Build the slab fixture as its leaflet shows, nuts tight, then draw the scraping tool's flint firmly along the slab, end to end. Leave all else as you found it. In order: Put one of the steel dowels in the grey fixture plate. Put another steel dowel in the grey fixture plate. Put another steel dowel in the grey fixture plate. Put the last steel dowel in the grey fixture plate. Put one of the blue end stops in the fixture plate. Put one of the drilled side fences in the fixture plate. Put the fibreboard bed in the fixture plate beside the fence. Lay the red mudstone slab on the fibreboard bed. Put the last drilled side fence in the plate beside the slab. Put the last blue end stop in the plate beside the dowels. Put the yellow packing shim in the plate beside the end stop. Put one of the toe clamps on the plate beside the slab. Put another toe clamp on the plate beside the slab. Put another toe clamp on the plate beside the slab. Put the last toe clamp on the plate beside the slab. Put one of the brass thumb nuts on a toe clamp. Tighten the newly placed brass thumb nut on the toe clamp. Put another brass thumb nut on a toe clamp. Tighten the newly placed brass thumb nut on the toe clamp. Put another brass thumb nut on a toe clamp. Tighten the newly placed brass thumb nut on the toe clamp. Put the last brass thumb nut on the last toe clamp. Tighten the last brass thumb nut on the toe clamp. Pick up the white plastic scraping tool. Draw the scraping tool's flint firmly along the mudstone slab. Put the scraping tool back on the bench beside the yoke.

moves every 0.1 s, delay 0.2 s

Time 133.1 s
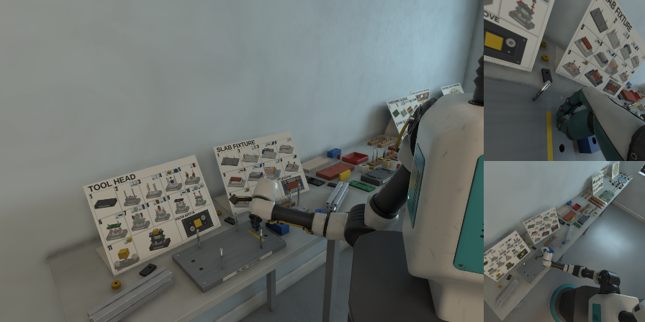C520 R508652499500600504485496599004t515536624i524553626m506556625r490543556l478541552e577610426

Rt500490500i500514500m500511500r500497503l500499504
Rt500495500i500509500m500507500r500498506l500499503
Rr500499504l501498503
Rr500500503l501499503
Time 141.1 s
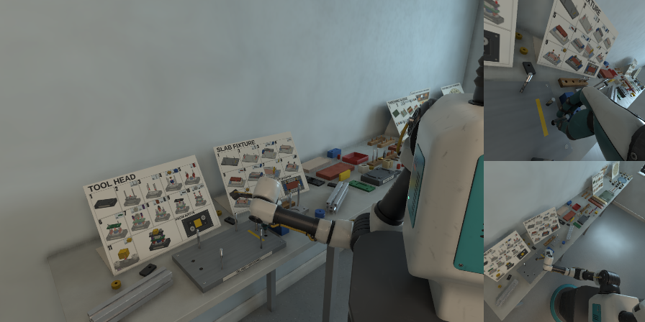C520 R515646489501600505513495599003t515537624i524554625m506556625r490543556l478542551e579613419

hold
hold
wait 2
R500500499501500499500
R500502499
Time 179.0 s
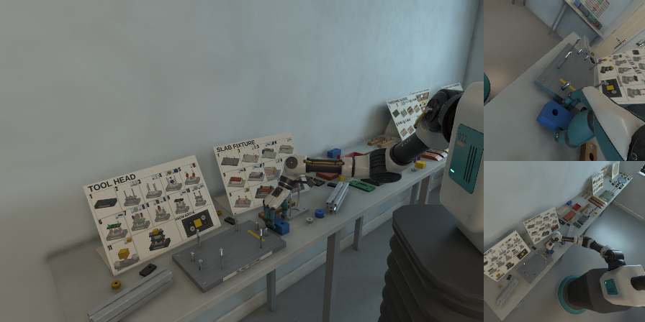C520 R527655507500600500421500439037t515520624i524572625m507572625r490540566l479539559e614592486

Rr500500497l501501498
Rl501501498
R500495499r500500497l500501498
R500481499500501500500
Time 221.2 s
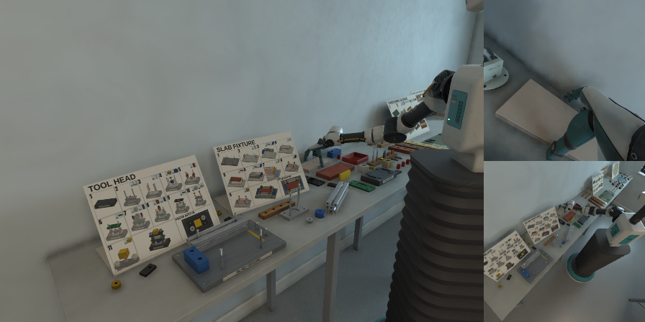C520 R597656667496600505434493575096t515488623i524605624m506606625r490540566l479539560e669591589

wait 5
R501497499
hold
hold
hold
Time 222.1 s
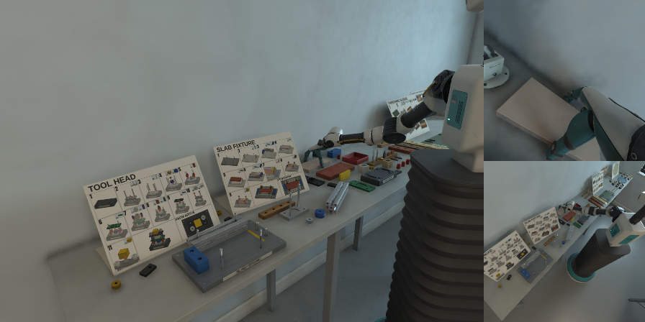C520 R597657667495600505434493575096t515488623i524605624m506606625r490540566l479539560e668591588

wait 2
Rt500502501i500498501m500498500
Rt500509501i500493501m500495500
Rt500508501i500496501m500494500
Rt501500500i500497500m500494500
Ri500505498m500494500
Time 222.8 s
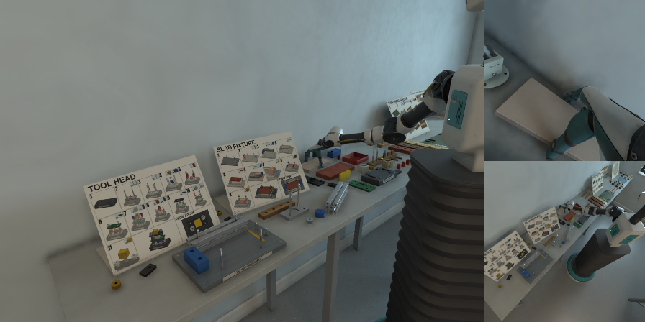C520 R597657667496600505434493575096t515489623i523600626m506603625r490540566l479539560e668591588

Rm500494501
Rt500499500m500495500
Rt499503501m500499500
Rt500521504i500495501m500491499r500500498l500500499
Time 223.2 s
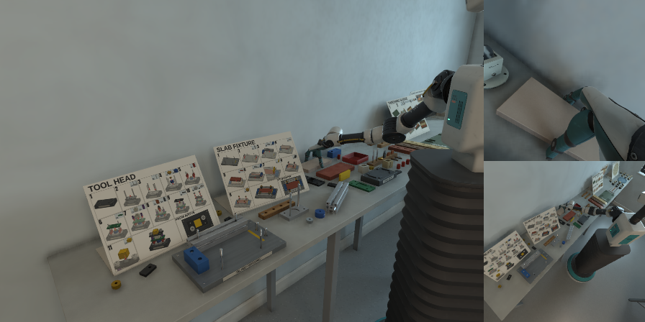C520 R597657667495600505434493575094t516489623i523600626m506596625r490540566l479539560e668591588

Rt501539504i500486503m500483499r500500497l500500497
Rt502549500i499480503m500477498
Rm500477497r500500497
R500494499t502547499i499480502m500475497r500500497l501501498
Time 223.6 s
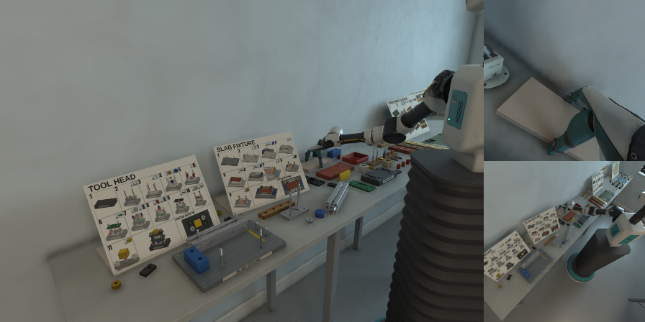C520 R597657667495600505434493575087t515494625i523597627m506595625r490540564l479540558e668591588

R500479497l501501498
R500463492r500500497l501501498
R501458477500500500500l500500498
R501461462499500499500r500501497l500500498
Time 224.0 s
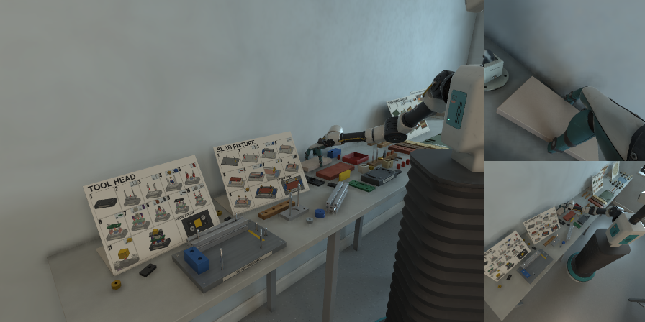C520 R597653667496600505434493575085t515496625i523597627m506595625r490540561l479540555e670591589

R500469451498500499500
R499473449498500499500t501545498r500501498l500501498
R499478447498500499500
R499478448498500498500
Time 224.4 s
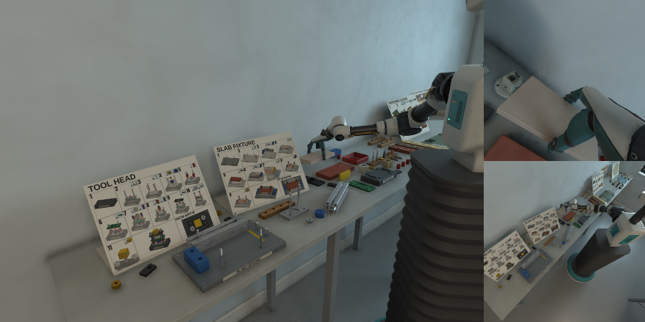C520 R597640652496600504435494575085t516496625i523597627m507595625r490541558l479541553e686585595

R499479448497501498500m499474496r499501499l500501499
R498478448
R496477448498500499500
R493475449r500502499
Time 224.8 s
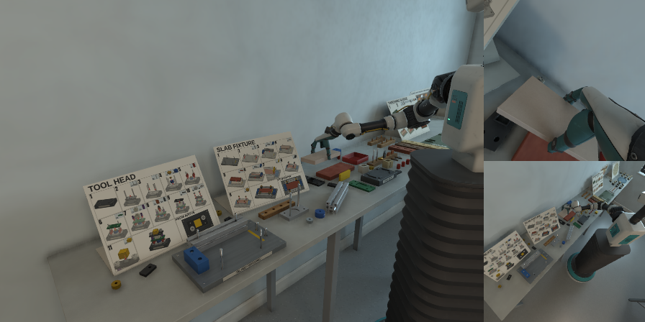C520 R598633632498600502435497576085t516496625i523597627m506596625r490542557l478542551e695578598

R487474452500500500500
R481473454501500501500
R476473459502500502500
R476475465502500502500
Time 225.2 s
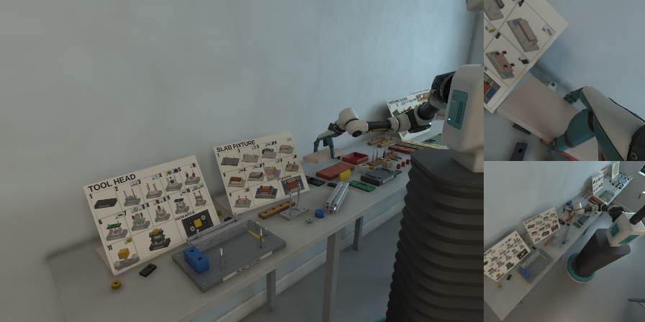C520 R595622611498600502435497576085t516496625i523597627m506595625r490543556l478542551e692589591

R484483478
hold
Rt500544498
hold
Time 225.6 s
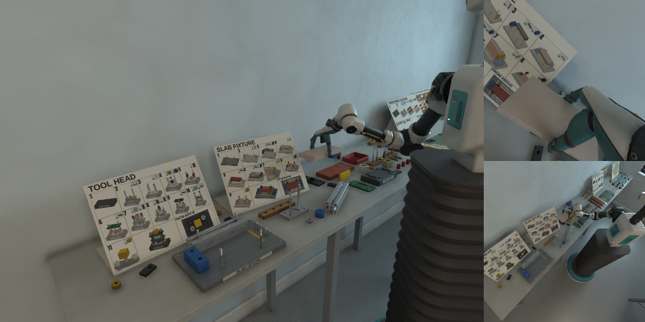C520 R589616601496600504435495576085t516496625i523597627m506595625r490543556l478542551e681602578

hold
hold
hold
R498498498
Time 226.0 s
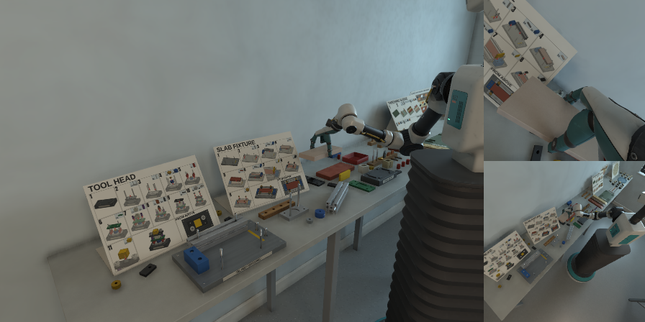C520 R590616602496600504435495576085t515496625i523597627m506595625r490543556l478542551e681602578

hold
hold
hold
B500501501
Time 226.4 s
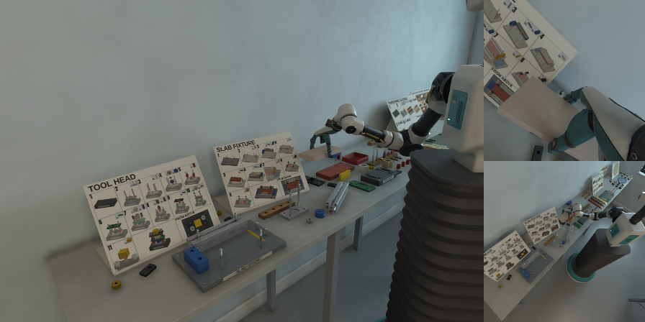C520 R589616601496600504435495576085t515496625i523597627m506595625r490543556l478542551e681603577

B503507504
B509517511
B515529519
R494497494501500500500 B519541526
B523550532
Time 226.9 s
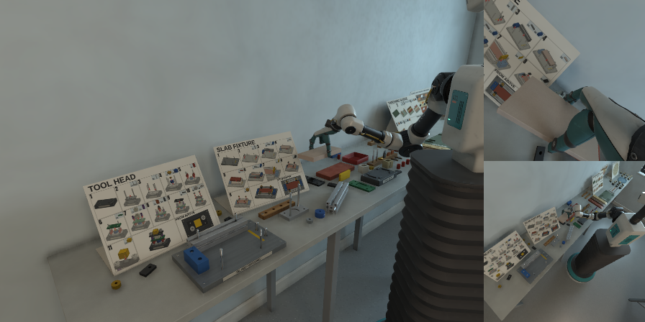C520 R587616599496600503434495575085t515496625i523597627m506595625r490543556l478542551e678603574

B526557536
B527560539
R500499500 B527560539
B527558538
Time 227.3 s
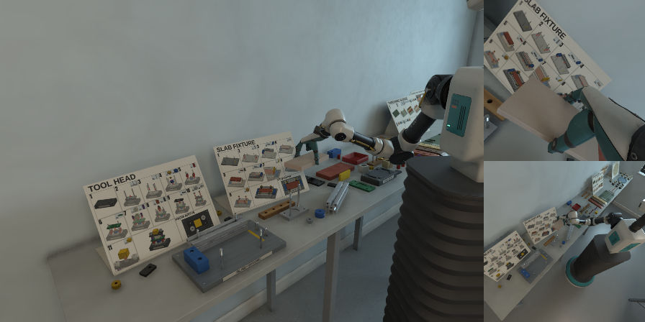C520 R562616565495600504427494568085t515496625i523597627m506595625r490543556l478542551e652604548

B525553534
B522547531
B517538525
Rt500543499m500474497 B512527518
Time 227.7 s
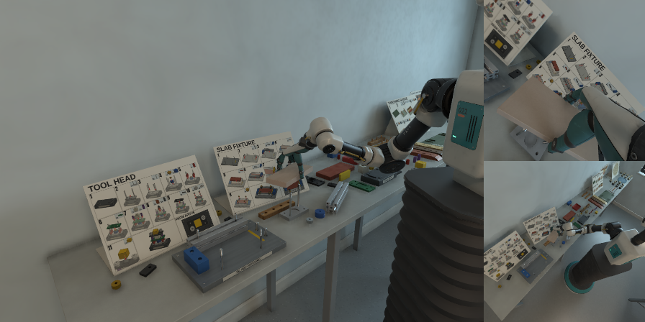C520 R540617531495600503420494560085t515496625i523597627m506595625r490543556l478542551e633603525

B507515510
hold
hold
hold
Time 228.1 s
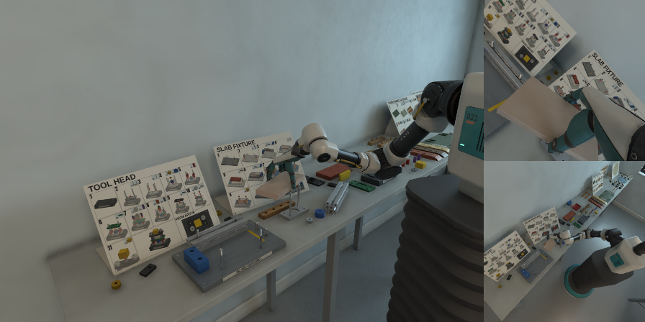C520 R532616514495600503418494556085t515496625i523597627m506595625r490543556l478542551e628602517

hold
hold
hold
hold
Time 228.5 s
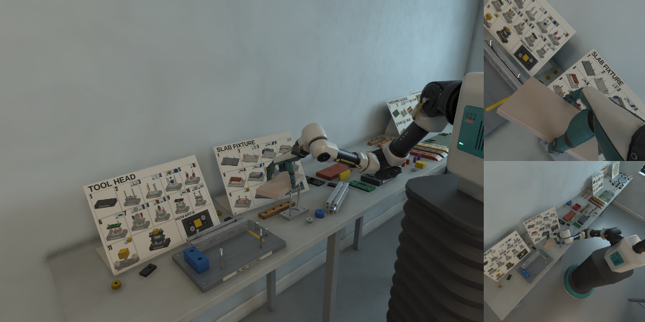C520 R533617517495600503418494557085t514496625i523597627m506596625r490543556l478542551e627603517

hold
hold
hold
hold
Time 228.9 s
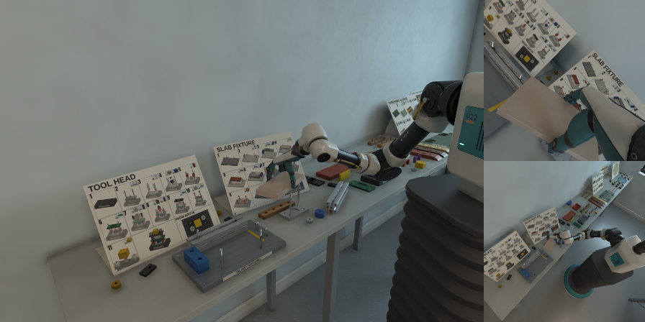C520 R532616516495600503418494557085t514496625i523597627m506596625r490543556l478542551e627603516

R489500488500502500500
R477503478500504500500
R466506467500506500500
R462507463500507500500
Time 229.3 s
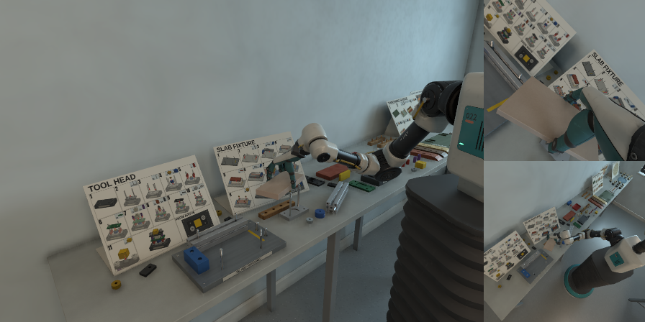C520 R532617515495600503418494557085t514496625i523597627m506596625r490543556l478542551e626605513

R460508461500507500500t502543499m499473497
R461508462500507500500
R461508462500507500500
R461507462500507500500
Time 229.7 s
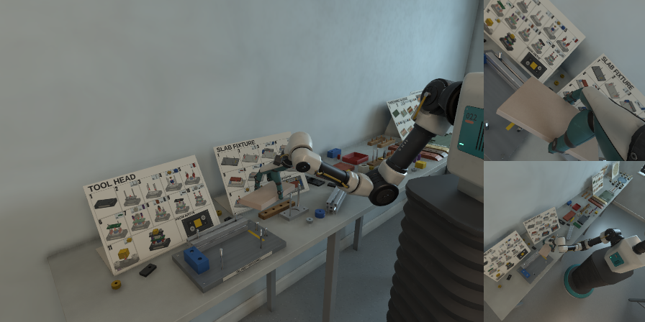C520 R518620501496600502424495564085t514496625i523597627m506596625r490543556l478542551e610611483

R461507462500507501500
R461507462500507501500
R463507464500507501500
R466506467500506501500
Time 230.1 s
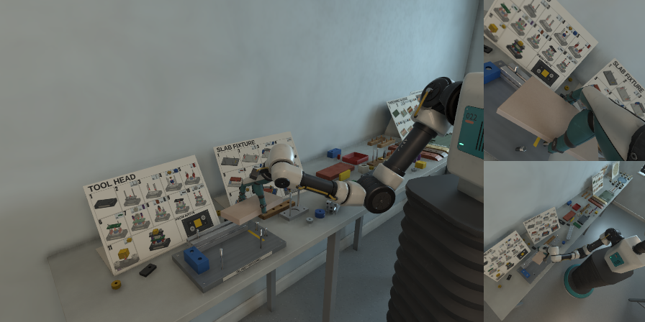C520 R503624486496600503430496571085t515496625i523597627m506595625r490543556l478542551e597606464

R473508473500505501500
R481509480500504501500
R491506489
hold
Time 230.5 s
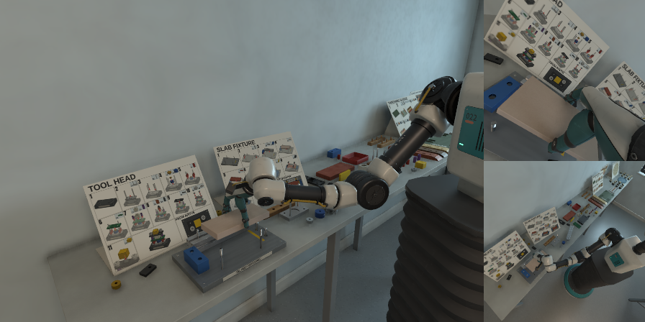C520 R489628472496600503436495577085t515496625i523597627m506595625r490543556l478542551e587596454

hold
hold
hold
hold
